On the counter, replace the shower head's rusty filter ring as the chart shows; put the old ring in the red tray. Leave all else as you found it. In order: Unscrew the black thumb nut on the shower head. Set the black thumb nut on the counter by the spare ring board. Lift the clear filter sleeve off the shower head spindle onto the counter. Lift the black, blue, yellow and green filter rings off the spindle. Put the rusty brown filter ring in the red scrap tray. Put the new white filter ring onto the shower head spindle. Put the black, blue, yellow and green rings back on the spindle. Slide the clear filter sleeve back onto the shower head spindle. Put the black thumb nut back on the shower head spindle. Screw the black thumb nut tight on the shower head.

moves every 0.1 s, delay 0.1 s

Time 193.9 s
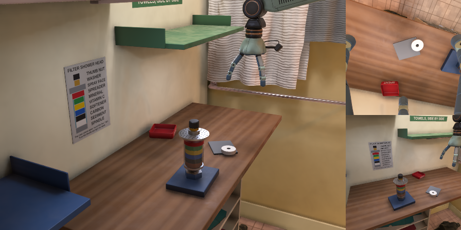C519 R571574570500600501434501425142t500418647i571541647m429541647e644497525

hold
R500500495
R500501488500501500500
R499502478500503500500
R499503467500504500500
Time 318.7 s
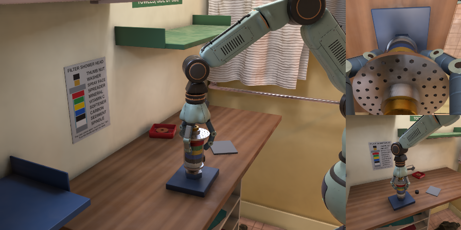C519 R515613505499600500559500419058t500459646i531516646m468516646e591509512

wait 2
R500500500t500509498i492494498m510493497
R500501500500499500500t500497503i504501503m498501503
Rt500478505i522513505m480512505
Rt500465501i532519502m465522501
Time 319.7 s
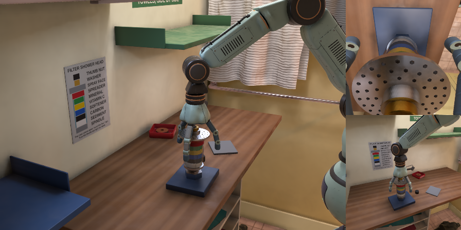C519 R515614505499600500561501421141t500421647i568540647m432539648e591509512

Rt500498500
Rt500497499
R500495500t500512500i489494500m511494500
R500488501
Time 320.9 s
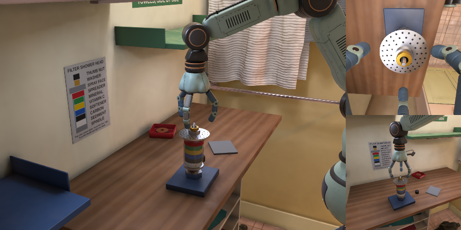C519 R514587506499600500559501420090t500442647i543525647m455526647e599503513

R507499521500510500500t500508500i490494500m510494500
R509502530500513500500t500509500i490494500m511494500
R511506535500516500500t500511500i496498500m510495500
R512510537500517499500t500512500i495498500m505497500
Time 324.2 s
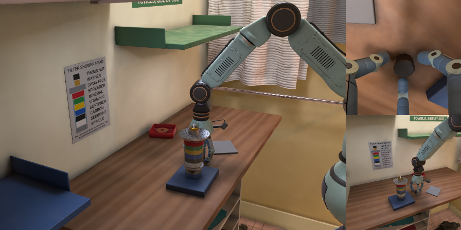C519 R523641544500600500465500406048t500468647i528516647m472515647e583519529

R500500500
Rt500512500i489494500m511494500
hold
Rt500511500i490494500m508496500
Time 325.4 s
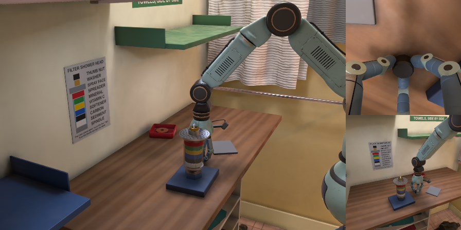C519 R523639544500600500465500406025t500479646i518510646m482510646e585517529

R500485498500492500500
R501482496500488500500
R502479495500485500500
R503477493500483500500
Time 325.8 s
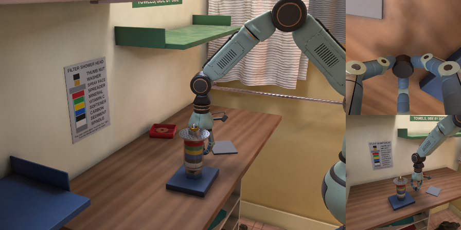C519 R523632543499600500479500402025t500479646i518510646m482510646e589513527

R502476492500482500500
R502476491500481500500
R503477490499481500500
R503476489499481499500t500512495m514490492
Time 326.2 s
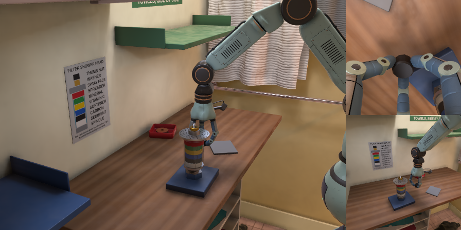C519 R524622539499600500506500400025t500479646i518510646m482510646e594508524

R502476489500482499500
R502477489500482500500
R502477489500482500500
R501478489500482500500
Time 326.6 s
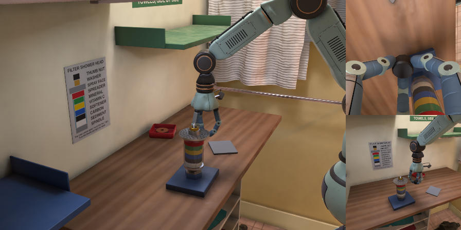C519 R525611534500600500533500406025t500479646i518510646m482510646e600504522

R500478488500482500500
R500477488500481500500
R500477488500482500500
R498478487499482500500
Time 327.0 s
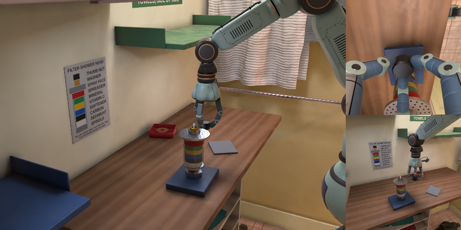C519 R526601529500600500558501419025t500479646i518510646m482510646e604501519

R496478487499482500500
R494479487500482500500
R492480486500481500500i486491493m514490492
R489484484500481500500
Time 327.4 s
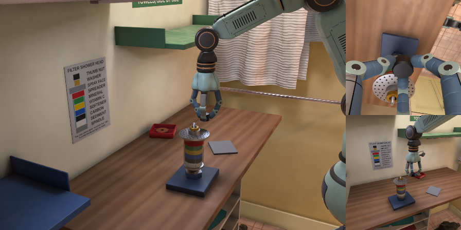C519 R524592523500600500578500438025t500479646i518510646m482510646e605500518

R487487483500482500500
R486490481500482500500
R487493479499482500500
R489495479499482500500
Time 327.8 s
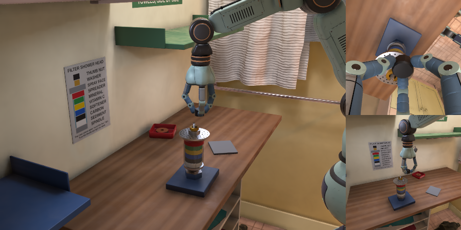C519 R518586515500600500592500461025t500479646i518510646m482509646e602502515

R490497480500483500500
R493498482500486500500
R496499486500490501500
R499503492499495501500
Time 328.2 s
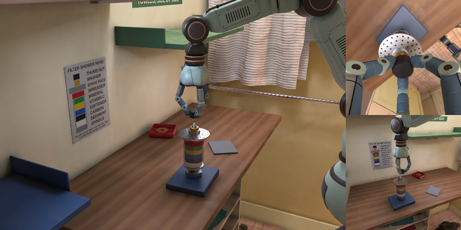C519 R515585507500600500599500484025t500479646i518510646m482509646e599504513

R500507497499498500500
R500506500
Rt500513494i487490493
hold
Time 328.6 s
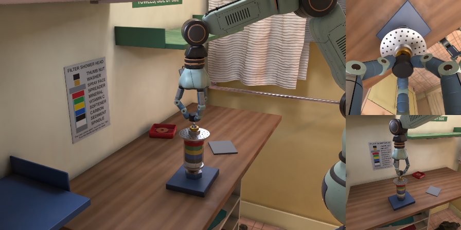C519 R514587506500600499599500487025t500479646i518510646m482509646e598504513

hold
R501502499501500500500
R501504499
R501506499
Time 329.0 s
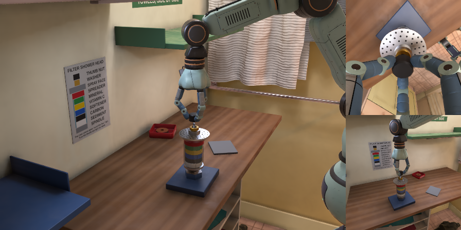C519 R515588506500600500599500487025t500479646i518510646m482509646e599504513

R500506499
R500505499
R500505500
R500506500
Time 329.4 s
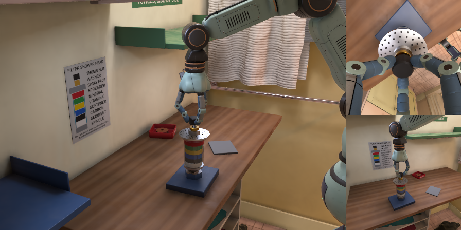C519 R515590505500600500599500487025t500479646i518510646m482509646e598504513

R500505500500501500500
R500503500500505500500
R500503500500510500500
R500503500500518500500
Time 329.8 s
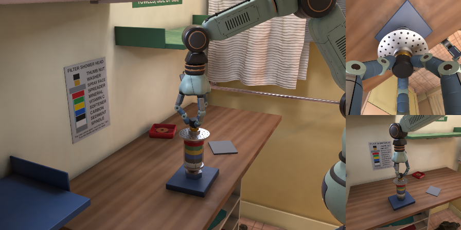C519 R515591505499600500599501484025t500479646i518510646m483510646e598504513

R500502500500526499500m513489492
R500502500500538499500
R500503500500548500500
R500502500500552500500
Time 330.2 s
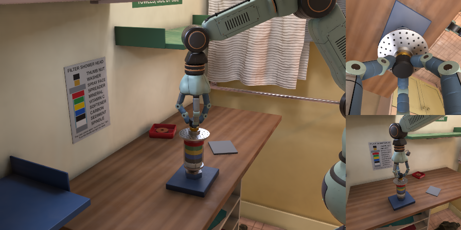C519 R515591505500600500585500448025t500479646i518510646m483510646e598504513

R500502500500554499500
R500503500500554499500
R500502500500554500500
R500502500500555500500m512489493
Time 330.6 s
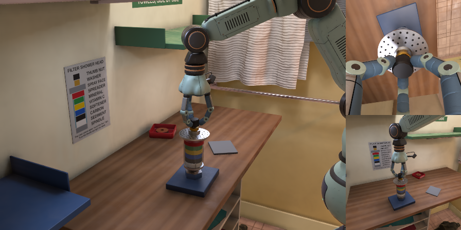C519 R514591505499600500515500401025t500479646i518510646m482509646e598504512

R500502500500554499500
R500502500500553499500
R500502500500554500500
R500502500500554500500
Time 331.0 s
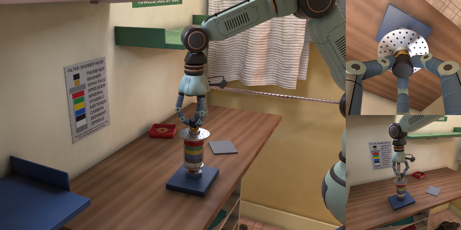C519 R514591505500600501440500420025t500479646i518510646m482509646e597505512

R500502500500554500500
R500502500500554500500
R501502500500553500500
R501502500500553500500
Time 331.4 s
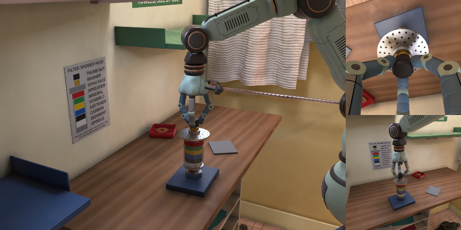C519 R514591505499600501401500487025t500479646i518510646m482509646e597505512

R500502500500554500500
R500502500500554500500
R501502500500554500500
R501502500500553500500
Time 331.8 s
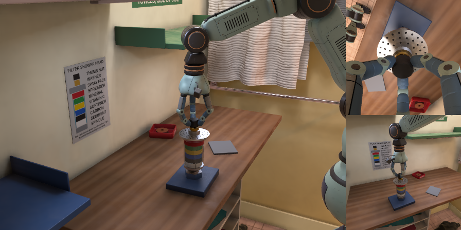C519 R514592506499600501416499554025t500479646i518510646m482509646e597505512

R501502500500553500500
R501502500500553500500
R501502500500554500500
R501502500500554500500
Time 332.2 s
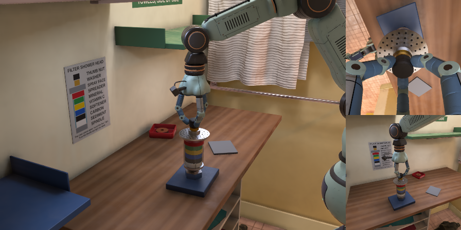C519 R514592506499600501488499599025t500479646i518510646m482509646e598505513

R501502500500554500500
R501502500500554499500
R501502500500554499500
R500502499500554500500
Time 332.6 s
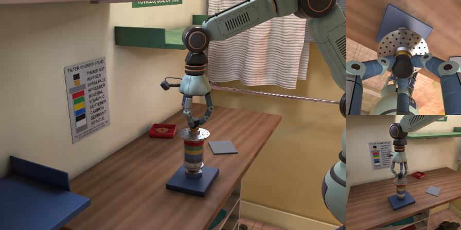C519 R515592506500600500562500578025t500479646i518510646m482509646e598505513

R500502499501550500500
R500502500500532500500
R500502500500512500500
hold
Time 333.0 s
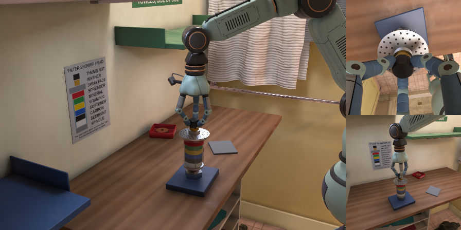C519 R515592506499600500594501533025t500479646i518510646m482509646e598504513

hold
R500502500500499499500t500510495i490493495m509491495
R500502500500498499500t500503499i497498499m503497499
R500502500500495500500t500499500i501500500m499501500
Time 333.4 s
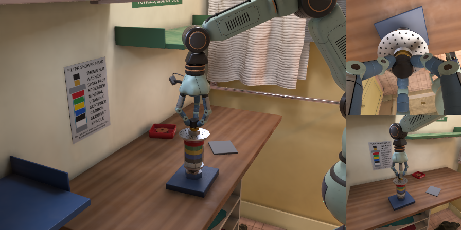C519 R515592506500600500595500532026t500478646i518510646m482509646e598505513

R500502500500489500500t500497500i503501500m497502500
R500502500500472500500t500495500i504502500m496503500
R500501500500455500500t500493500i507504500m493505500
R500499500500447500500m495504500
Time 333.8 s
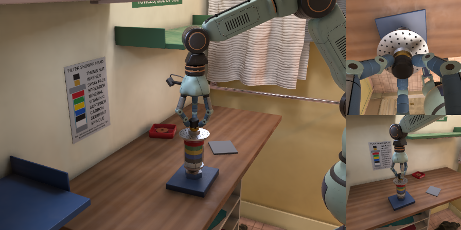C519 R515592506500600500580500560034t500474646i521512646m478511646e598504513

R500499500500445500500t500498500
R500499500500445500500
R500500500500445500500
R500500500499444500500
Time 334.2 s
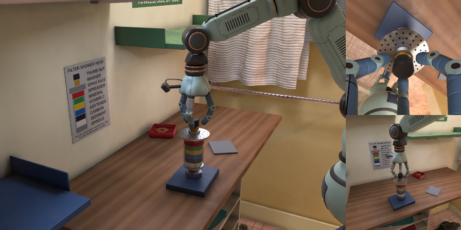C519 R515592506500600501511499599044t500470646i526515646m474515646e598504513

R499500500499445500500
R499499500500445500500t500500501
R500499500500445500500
R500500500500445500500
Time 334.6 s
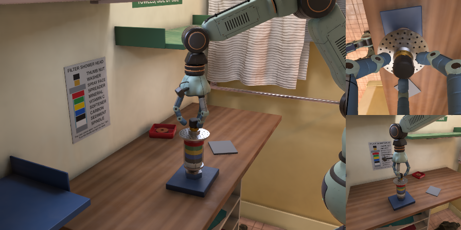C519 R515592506500600500434499575044t500470647i526515646m474515646e598505513

R500500500500445500500
R500500500500445500500
R500499500500445500500
R500500500500445500500
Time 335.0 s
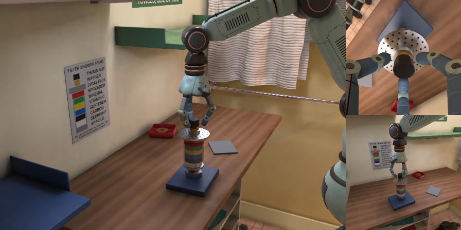C519 R515592506500600500400500503044t500470647i526515646m474515646e598504513

R500500500500445500500
R500500500500445500500
R499499500500445500500
R499499500500444500500
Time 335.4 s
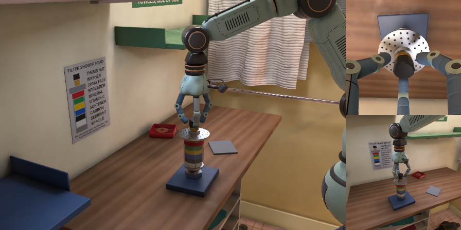C519 R515591506499600500430500429044t500470647i526515646m474515646e598505513

R500500500500444500500
R500500500500445500500
R500500500500449500500
R500500500500468500500
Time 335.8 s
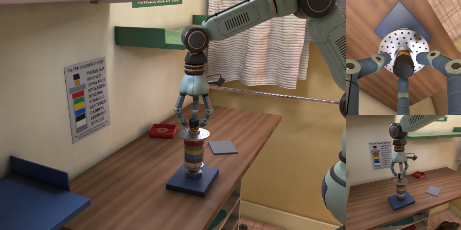C519 R514591506500600500504500400044t500470647i526515646m474515646e597505513

R500500500500488500500
R500500500500498500500
hold
Rt500507500i496498501m504498501
